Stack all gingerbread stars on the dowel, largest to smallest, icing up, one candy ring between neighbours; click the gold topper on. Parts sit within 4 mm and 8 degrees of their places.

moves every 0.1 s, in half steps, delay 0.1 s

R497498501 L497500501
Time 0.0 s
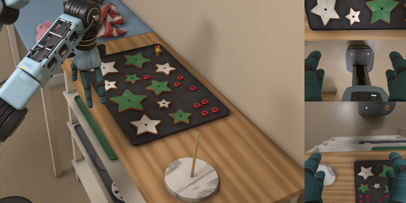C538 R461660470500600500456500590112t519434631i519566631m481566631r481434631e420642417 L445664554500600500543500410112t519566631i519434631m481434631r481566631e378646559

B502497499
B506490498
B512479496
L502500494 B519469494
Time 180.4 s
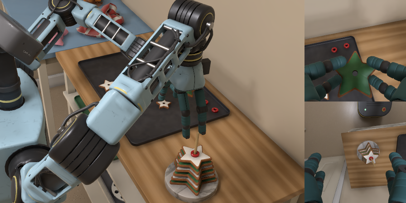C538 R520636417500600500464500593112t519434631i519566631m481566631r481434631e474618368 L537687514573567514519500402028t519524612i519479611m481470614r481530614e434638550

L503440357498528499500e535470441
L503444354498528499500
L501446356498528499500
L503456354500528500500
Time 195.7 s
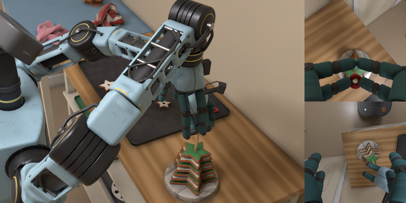C538 R520636417500600500464500593112t519434631i519566631m481566631r481434631e474618368 L543674446546588491480500402000t519509606i519493605m481486608r481514609e459640499

L496506502
L498512503
L499514502
L499514502e500500500
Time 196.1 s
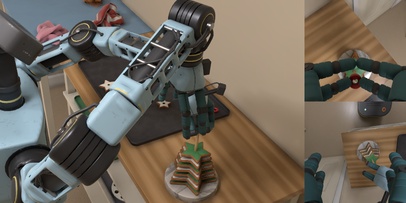C538 R520636417500600500464500593112t519434631i519566631m481566631r481434631e474618368 L543675446546588491480500402000t519509606i519493605m481486608r481514609e459640499

L497514500
L496514502
L496514502
L496514502
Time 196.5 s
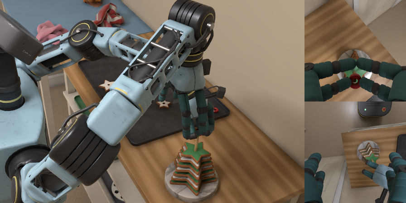C538 R520636417500600500464500593112t519434631i519566631m481566631r481434631e474618368 L543678446546588491480500402000t519509606i519493605m481486608r481514609e459640500

L497514500
L497510500
L497506500
hold
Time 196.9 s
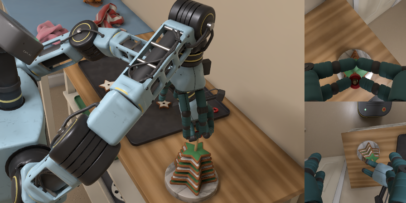C538 R520636417500600500464500593112t519434631i519566631m481566631r481434631e474618368 L543680446546588491480500402000t519509606i519493605m481486609r481514609e459640501

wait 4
L496498502
hold
hold
L496512502499500494500
L496526502498500489500
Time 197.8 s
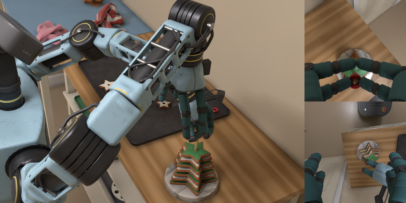C538 R520636417500600500464500593112t519434631i519566631m481566631r481434631e474618368 L543680446546588491480500402000t519509606i519493605m481486609r481514609e459640501

L495546504497500480500
L495558504494500475500
L492560504494502475500
L490552503494502478500
